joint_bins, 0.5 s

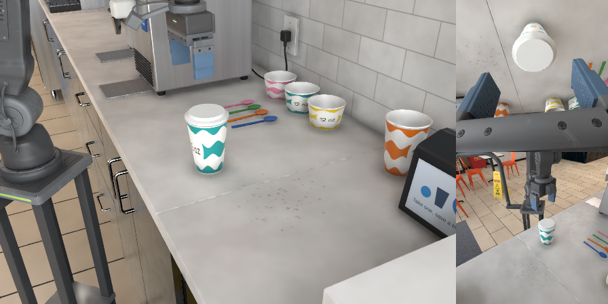R joints -25 4 98 0 78 -24, 358 112 244, 0 1 -100, -75 66 0, 94. Camera 704 -630 500, -30 82 -49, 94 33 -2

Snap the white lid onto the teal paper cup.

128 127 128 128 129 128 255
